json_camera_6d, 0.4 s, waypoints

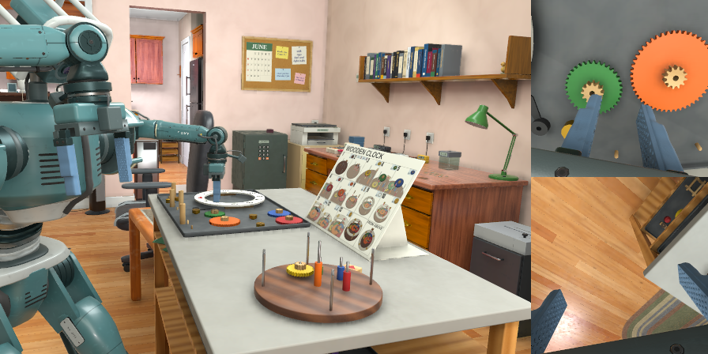R -261 6 733, 9 99 13, 36 -16 92, 110. L -165 69 1572, -3 98 17, 2 17 -98, 36. Base. Camera 424, 3 -98 -17
{"right": {"position": [-0.261, 0.006, 0.733], "rotation": [-0.929, 0.035, 0.368, 0.359, -0.157, 0.920], "gripper": 0.110}, "left": {"position": [-0.165, 0.069, 1.572], "rotation": [0.999, 0.023, 0.026, 0.022, 0.171, -0.985], "gripper": 0.036}, "base": [0.000, 0.000, 0.000]}

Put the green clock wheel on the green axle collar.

{"right": {"position": [-0.261, 0.007, 0.733], "rotation": [-0.929, 0.034, 0.369, 0.359, -0.156, 0.920], "gripper": 0.110}, "left": {"position": [-0.175, 0.064, 1.602], "rotation": [0.999, 0.024, 0.026, 0.021, 0.176, -0.984], "gripper": 0.036}, "base": [0.000, 0.000, 0.000]}
